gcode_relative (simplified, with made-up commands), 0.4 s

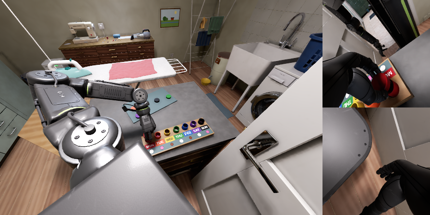R 41 -261 355, -48 -8 -87, 87 -2 -48, 81, tips 13 -10 103, 18 89 104, 3 90 105, -11 90 102, -24 88 86. L 234 316 867, 0 0 -100, 32 95 0, 34, tips 13 -17 104, 20 -62 105, 5 -64 105, -9 -36 47, -18 -35 43. Base. Head 48 47. Camera 104 61 1362, 46 51 -73, 74 -67 0

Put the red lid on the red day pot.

T2 G91 G1 X0.8 Y-0.1 Z-18.7 A0.0 B0.0 C0.0 S19.2
